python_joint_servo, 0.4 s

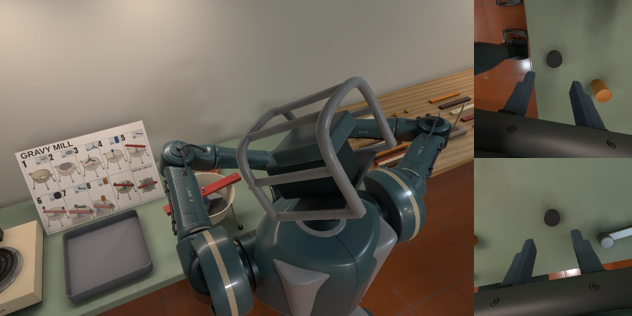R joints 102 66 -108 115 -89 81 -132, 405 -295 86, 1 0 -100, 0 -100 0, 47. L joints 103 0 -105 103 -81 73 -4, 319 -80 86, 0 0 -100, 97 -25 0, 47. Torso joints 399. Base. Camera -297 296 925, 71 -28 -65, -39 -92 -4
right.servo_j([1.776, 1.151, -1.882, 2.010, -1.550, 1.418, -2.296])
right.gripper.move(0.047)
left.servo_j([1.794, -0.007, -1.824, 1.806, -1.407, 1.272, -0.068])
left.gripper.move(0.047)
torso.move(0.399)
base.move(0.000, 0.000, 0.000)

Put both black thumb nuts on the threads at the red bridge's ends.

right.servo_j([1.742, 1.137, -1.892, 1.985, -1.574, 1.386, -2.303])
left.servo_j([1.771, 0.000, -1.855, 1.815, -1.439, 1.248, -0.063])
